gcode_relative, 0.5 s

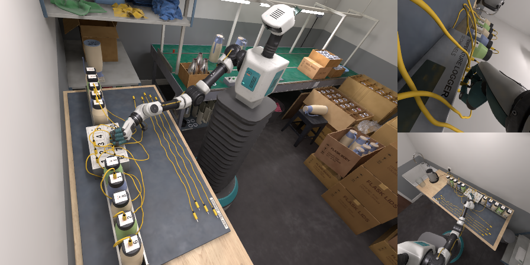R 785 -237 119, 89 -37 -26, 40 92 4, 0, tips 17 39 105, 18 58 108, 7 45 62, -11 43 56, -22 42 51. Base. Camera 1066 404 870, -62 -39 -68, -68 70 21

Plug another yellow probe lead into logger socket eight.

G91 G1 X2.9 Y3.4 Z-0.8 A-5.8 B5.5 C0.0 S0.0
